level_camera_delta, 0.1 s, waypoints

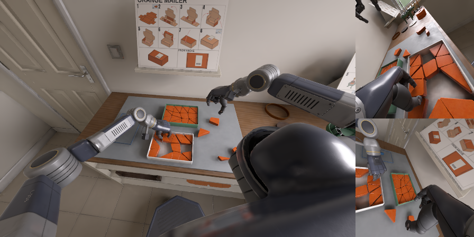R 176 404 405, 0 100 0, -61 0 80, 36, tips 15 11 124, 15 82 125, 6 44 74, -10 40 66, -22 39 60. L -74 609 367, 0 100 -1, -97 0 -22, 13, tips 15 -26 124, 15 -62 125, 6 -45 62, -10 -42 56, -22 -41 51. Base. Head -27 50. Camera 669, 0 77 64, 100 0 0

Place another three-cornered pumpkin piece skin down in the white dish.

R500500500500500500499t500500500i500500500m500500500r500500500l500500499 L500499499500500500487t500496500i501504499m500500500r500501501l500500500 B500500500 E503500
